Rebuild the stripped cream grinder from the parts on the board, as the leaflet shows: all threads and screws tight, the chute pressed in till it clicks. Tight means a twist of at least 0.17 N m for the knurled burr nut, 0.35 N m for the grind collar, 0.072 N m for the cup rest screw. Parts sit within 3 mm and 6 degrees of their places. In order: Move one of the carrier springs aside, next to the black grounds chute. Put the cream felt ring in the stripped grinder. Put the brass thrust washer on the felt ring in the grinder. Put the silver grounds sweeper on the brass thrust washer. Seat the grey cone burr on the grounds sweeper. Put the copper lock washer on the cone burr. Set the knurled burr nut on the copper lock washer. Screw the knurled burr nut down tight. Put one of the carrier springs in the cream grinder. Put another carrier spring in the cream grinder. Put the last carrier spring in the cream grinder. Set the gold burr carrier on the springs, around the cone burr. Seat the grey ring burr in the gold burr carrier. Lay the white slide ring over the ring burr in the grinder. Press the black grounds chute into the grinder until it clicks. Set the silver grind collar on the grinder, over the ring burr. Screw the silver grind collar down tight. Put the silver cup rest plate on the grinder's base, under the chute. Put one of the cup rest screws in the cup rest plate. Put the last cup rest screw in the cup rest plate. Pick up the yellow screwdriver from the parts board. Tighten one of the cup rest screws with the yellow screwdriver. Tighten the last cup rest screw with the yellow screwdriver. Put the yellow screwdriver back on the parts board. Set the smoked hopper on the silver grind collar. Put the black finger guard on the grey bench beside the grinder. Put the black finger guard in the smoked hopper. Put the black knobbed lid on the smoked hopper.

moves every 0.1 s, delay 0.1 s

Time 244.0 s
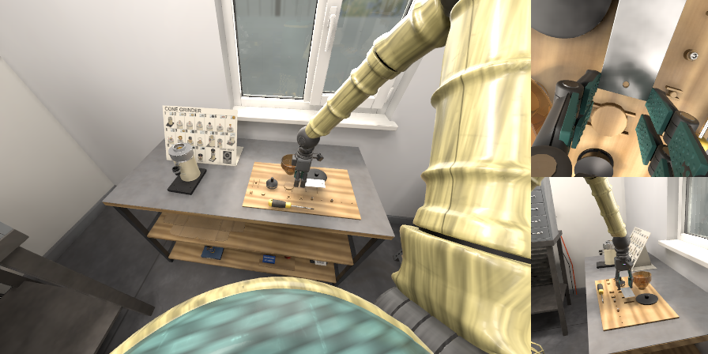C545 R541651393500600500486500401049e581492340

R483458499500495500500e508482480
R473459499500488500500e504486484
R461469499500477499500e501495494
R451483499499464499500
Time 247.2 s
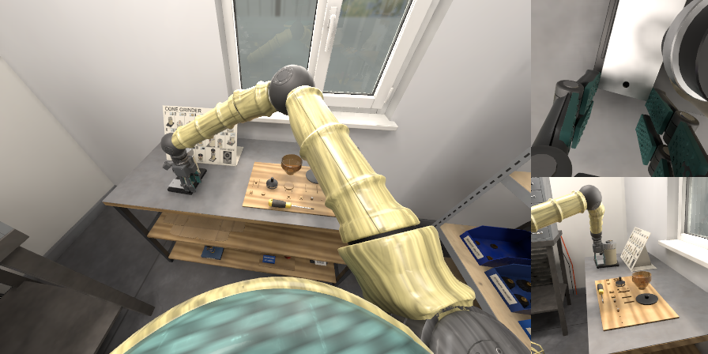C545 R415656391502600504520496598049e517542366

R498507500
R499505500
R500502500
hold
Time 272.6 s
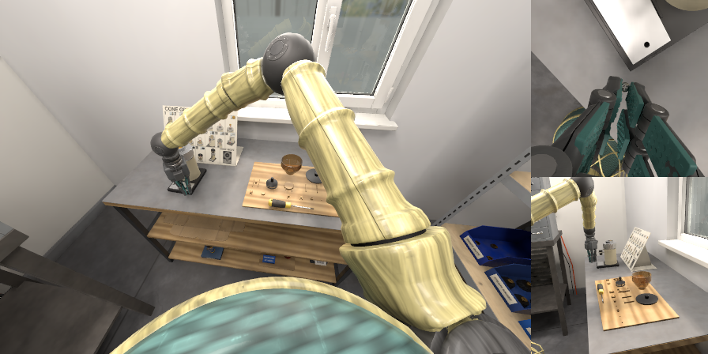C545 R412649378501600499588499548008e513526359

R478508512
R482507511
R487505508
R493502504
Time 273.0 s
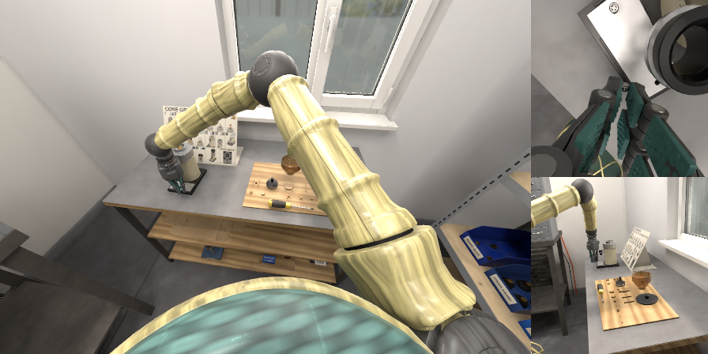C545 R403653383501600499588500548008e504535359

hold
R500500500
hold
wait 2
R504500501
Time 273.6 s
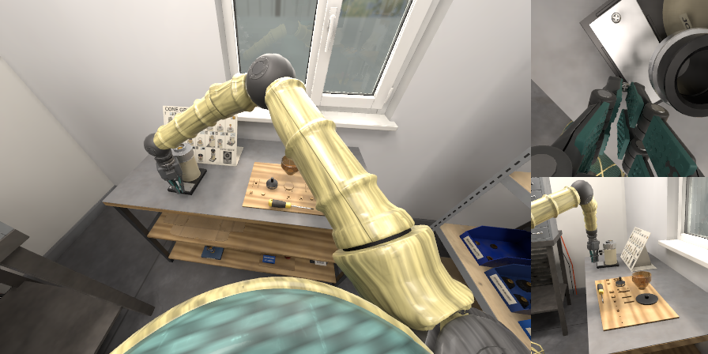C545 R402653383500600500588500548008e504535359

R509501503
R514501505e513500505
R518501507
R518502507
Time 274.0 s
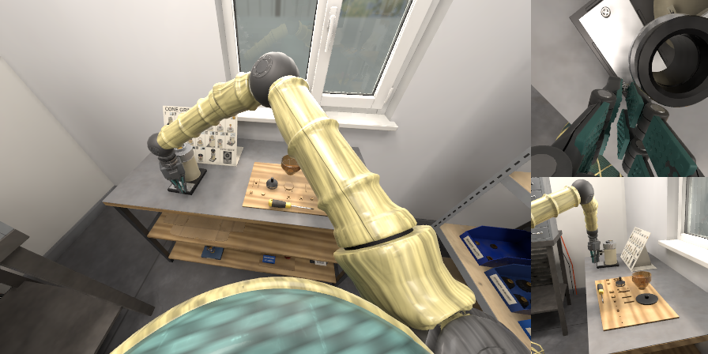C545 R407653385500600500588500548008e509534360

R515503507
R508505504
R501505503
R499504503
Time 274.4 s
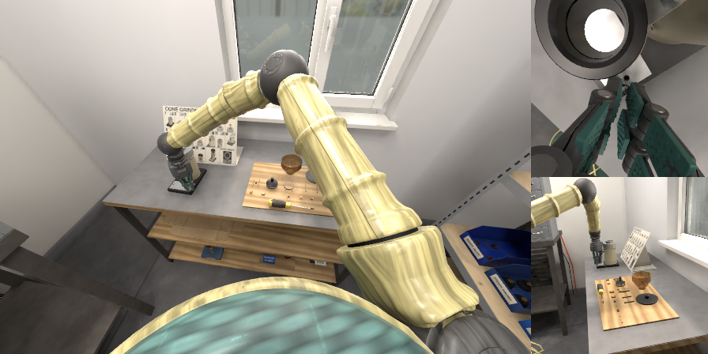C545 R412655387500600500588500548008e511534361

R499503502
R499503501
R499503500
R499503500
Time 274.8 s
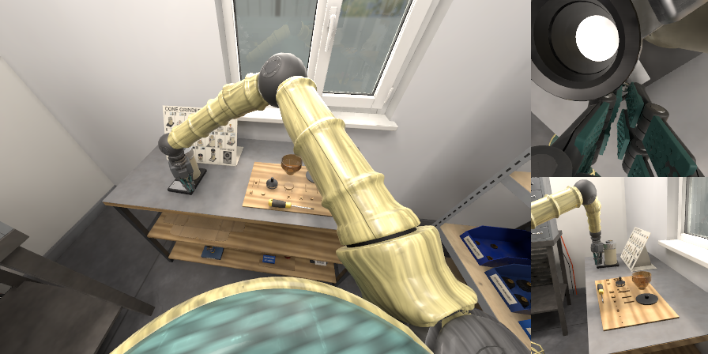C545 R411656388500600500588500548008e511535361

R500503500
R500503500
R500503500
hold
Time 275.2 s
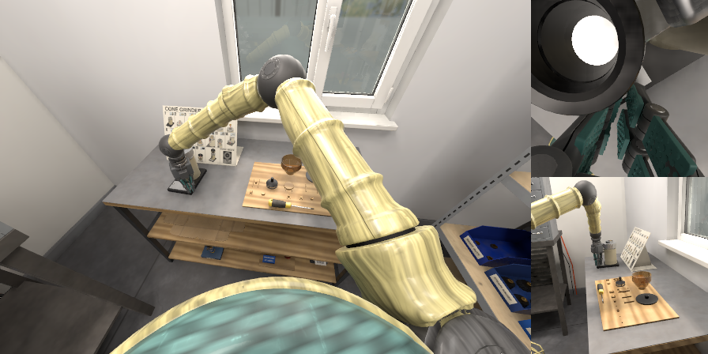C545 R411658388500600500588500548008e510536362

hold
R500501500
R500500500500500500508
hold
hold
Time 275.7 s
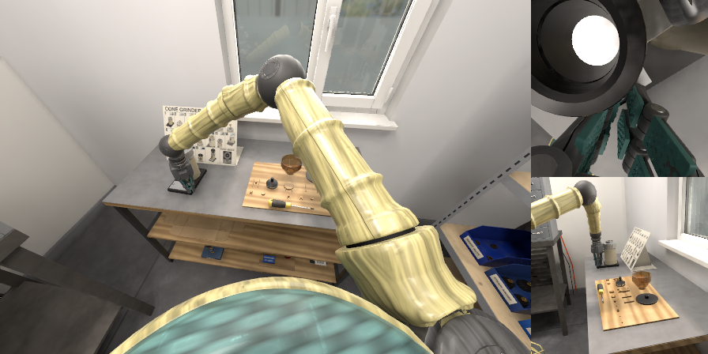C545 R411658388500600500588500548013e510536362

hold
R500499499
R500494499
R502488498e506494500
R512483489e514484499
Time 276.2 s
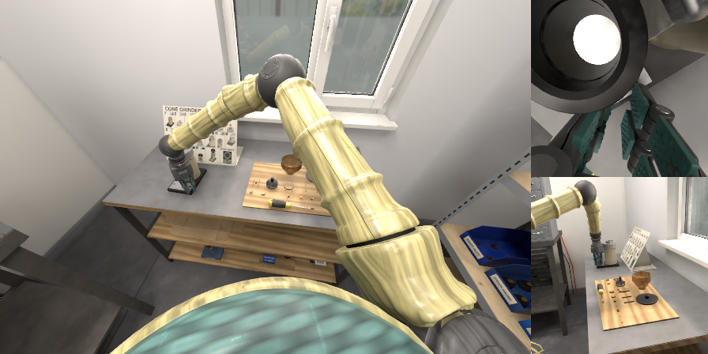C545 R411657388500600500588500548016e510535361

R523481481500499500503e522474497
R534480478500497500503e531471497
R541482478499494500505e538472498
R547485484499490500500e544477500
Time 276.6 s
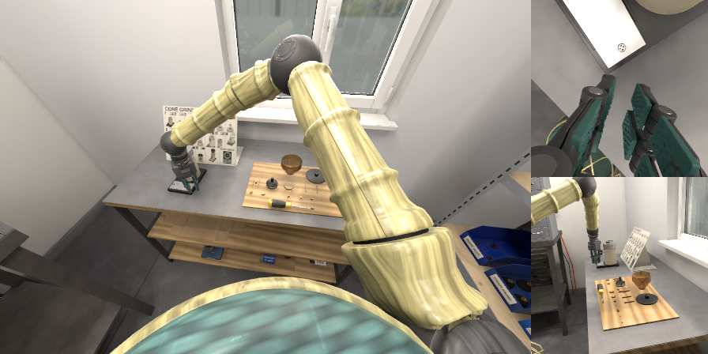C545 R420649382500600501587500550019e519526360

R551487489500487499505e548482501
R552490492500485499500e550487501
R552493493499484499506e550491500
R553497494499483499500e550494500
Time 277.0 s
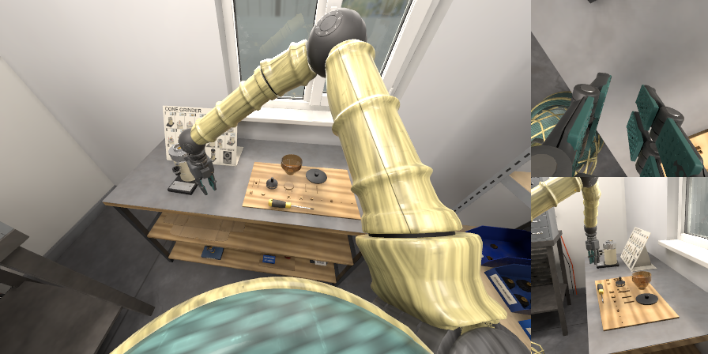C545 R444643375500600501574500567033e545516360

R553499494500484499506e550496499
R553499494500484499500
R553500493499484499506
R553501493499484499500e552501493
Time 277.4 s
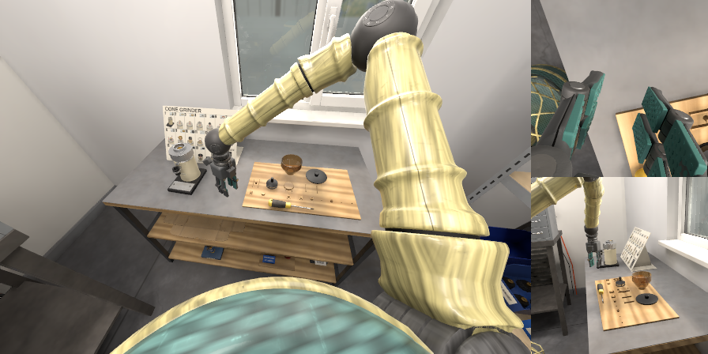C545 R464643373500600501558499581042e561514359

R553500493500484500505e554503491
R553501493500484500500e554503489
R552500494500484499506e552504487
R552502494500484499500e551506485
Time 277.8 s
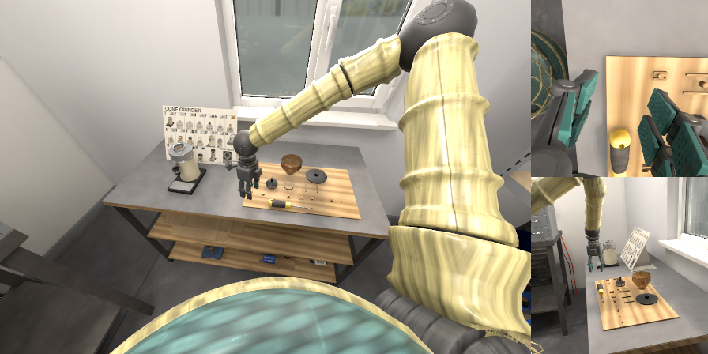C545 R487643370499600500537500593054e584515355

R551504494500484499500e550508484
R545507494500489499500e543509485
R537510495500494499500e533510488
R525510497
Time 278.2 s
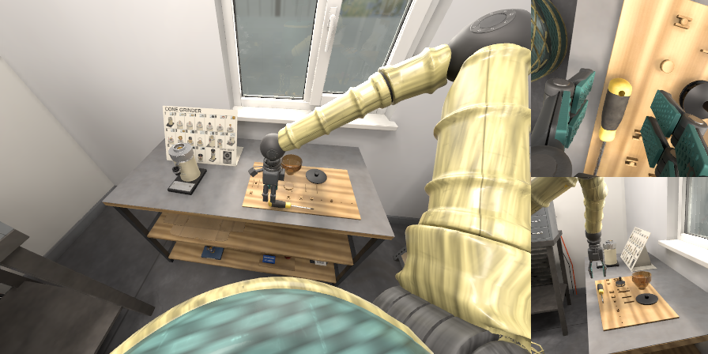C545 R508644367499600501516500599060e606518348

R516508498500499499503
R507504499500500499503
hold
hold
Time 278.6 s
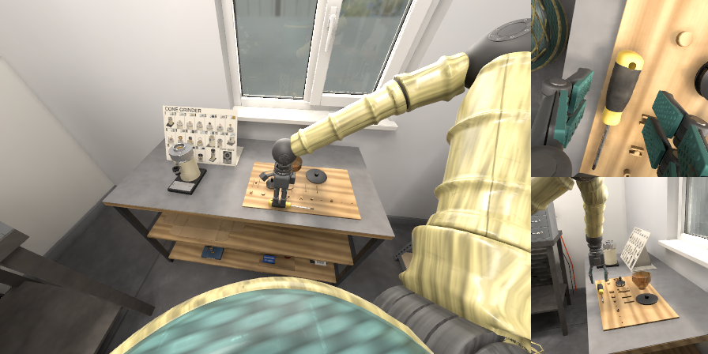C545 R516648366499600501514500599063e613520345

hold
hold
R502506500500500500488
R504513500500500500483
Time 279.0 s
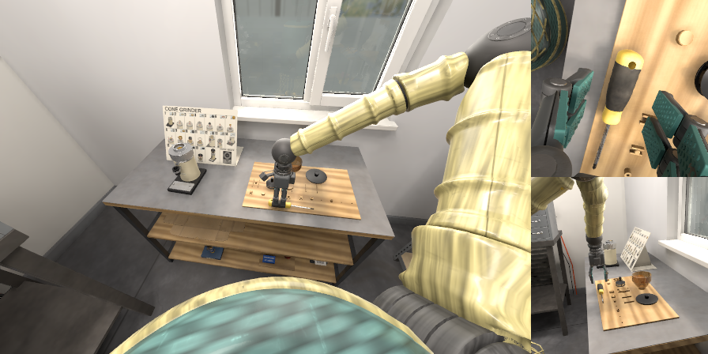C545 R516648366500600501514500599063e613520345

R504518500
R502520500500499500500e498512508
R501520499
R501518500500500500500
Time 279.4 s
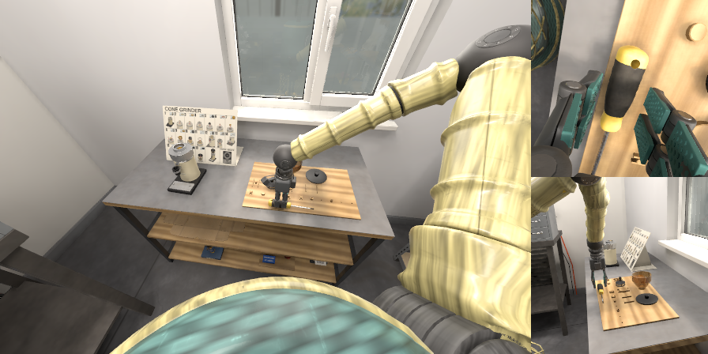C545 R518656366500600500513500599046e611525349

R500513500
R499507500
hold
R500500500500500500479
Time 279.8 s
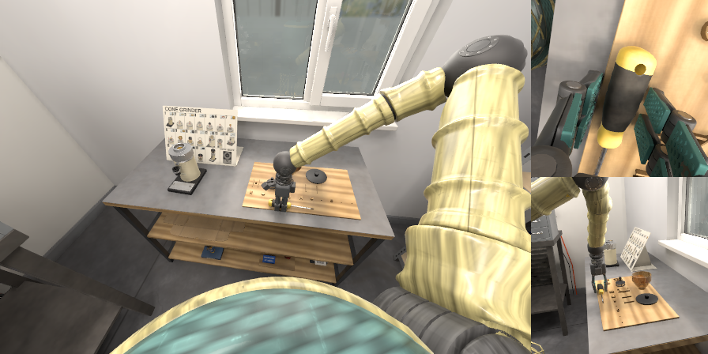C545 R518661366500600500513500599046e610526350

hold
hold
hold
R499499499
